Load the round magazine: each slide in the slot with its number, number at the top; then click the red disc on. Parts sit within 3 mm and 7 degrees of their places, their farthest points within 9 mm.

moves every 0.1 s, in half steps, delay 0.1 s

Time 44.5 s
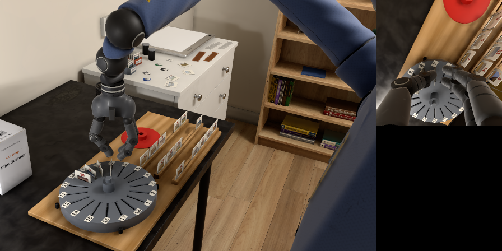C529 R462649476500600500600500505010t500483676i515516678m485516678e544520533

R562494590500520500500e570498570
R567496598500522500500e577500572
R569496600500522500500e584504574
R569498600502522499500e585508570
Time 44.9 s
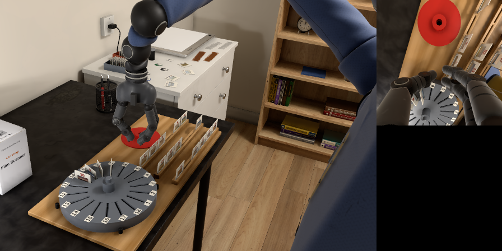C529 R475648496499600499600501490010t500483676i515516678m485516678e560519548

R569498600502522499500e585510563
R567498598502522499500e588510560
R567498600502522499500e590512558
R565500593502522499500e585514551
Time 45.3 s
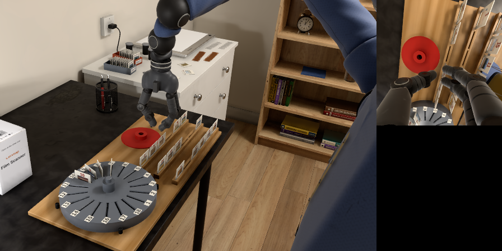C529 R490648518499600500597501474010t500483676i515516678m485516678e579521563

R557502581502518499500e574516542
R545508563502514499500e556518533
R531516545502510499500e535520525
R519524528502508499500e516520516
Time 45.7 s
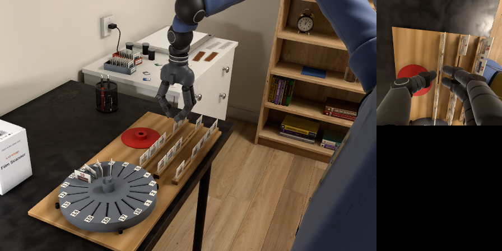C529 R501650535498600500593502462010t500483676i515516678m485516678e596524573

R511528515
R506522505
R502514499
R499508498
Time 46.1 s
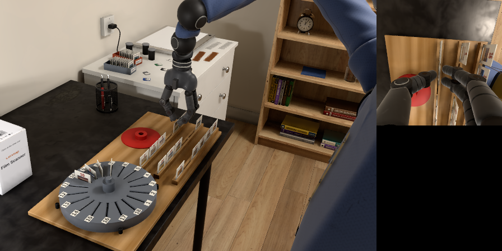C529 R503656539499600501591501460010t500483676i515516678m485516678e599527575

hold
hold
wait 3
Rt500504500i500495500m500496500
hold
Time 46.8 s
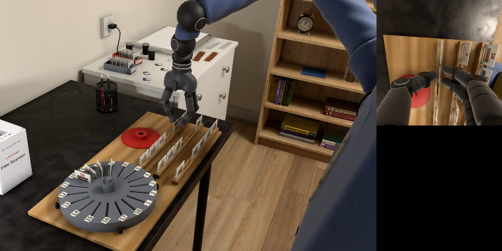C529 R503657539499600501591502460010t500483676i515516678m485516678e598528576

Rt500504500m500496500
Rt500504500i500495500m500495500
Rt500504500i500495500
Rt500504500m500495500
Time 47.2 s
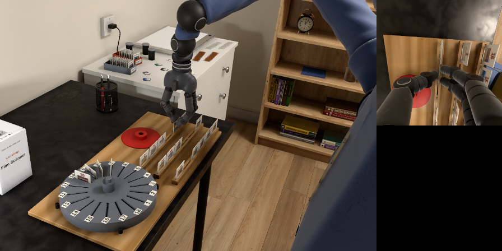C529 R503657539499600501591502460001t500487676i515511678m485511678e598528576

Rt500502499i500498499m500499499
Rt500506496i500496497m500496497
Rt500511494i500492496m500493496
hold
R501490497m500493497
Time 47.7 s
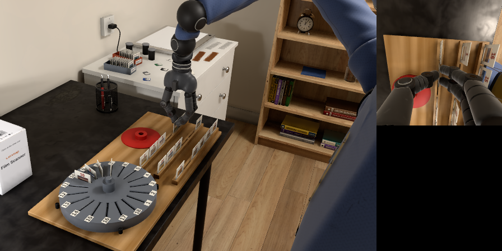C529 R503657539499600501591502460000t500489676i515509678m485510677e598528576

R501478497
R501458496
R501438496
R498432492e512468486
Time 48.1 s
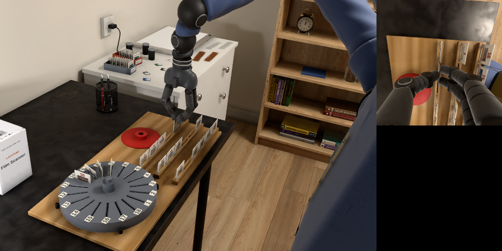C529 R503652539498600501592502460000t500489676i515509678m485509677e600526575

R493444483e501470483
R480462464497498499500e482480483
R469478443497496499500
R459488423498494501500
